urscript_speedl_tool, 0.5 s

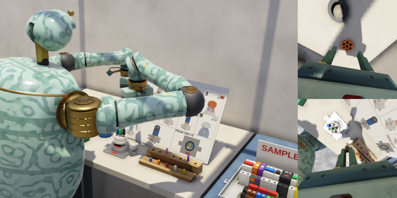R -33 584 1279, 1 100 0, 90 0 43, 10. L -95 672 1693, -1 100 1, 16 -1 99, 65. Base. Camera 748, 1 37 93, 100 -2 0

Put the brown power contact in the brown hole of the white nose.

speedl(in_tool([0.084, -0.062, 0.037, 0.01, 0.02, 0.00]), a=5) # right
rq_move(238) # right
speedl(in_tool([0.000, 0.000, 0.000, 0.00, 0.00, 0.00]), a=5) # left
rq_move(105) # left
set_base([0.000, 0.000, 0.000])
